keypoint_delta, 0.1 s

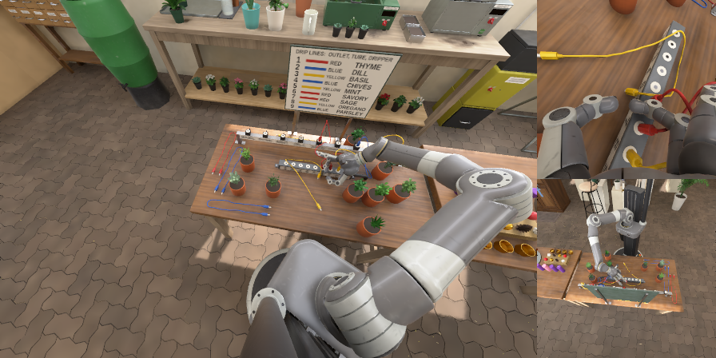R 297 812 482, -66 75 -1, -23 -19 96, 15, tips 0 -25 158, 30 123 159, 0 14 156, -30 124 158. Base. Head 35 61. Camera 858, 0 87 49, 100 0 0

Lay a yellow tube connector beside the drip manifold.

R473504524525504445494501472t500500500i500506493m500520508r500500500 B500500500
